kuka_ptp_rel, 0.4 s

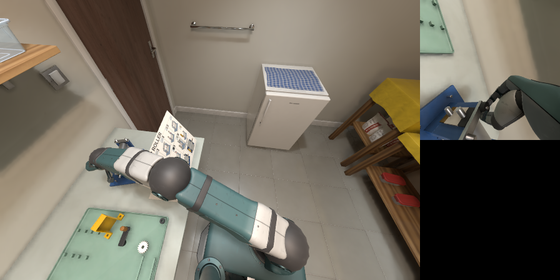R joints -79 59 58 18 -40, 214 766 159, 42 16 -89, -34 94 0, 6, tips 14 32 123, 15 63 124, 7 44 68. Torso joints 660. Base. Camera 13 190 803, 59 13 -80, 21 -98 0

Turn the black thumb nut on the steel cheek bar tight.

PTP_REL {A1 1.90, A2 4.44, A3 -10.72, A4 12.71, A5 36.63}
GRIP(0.0)
SET_thumb({thumb_x -1.7, thumb_y -11.2, thumb_z 8.0})
SET_index({index_x -2.5, index_y 12.1, index_z 8.0})
SET_middle({middle_x 0.1, middle_y 0.1, middle_z -3.8})
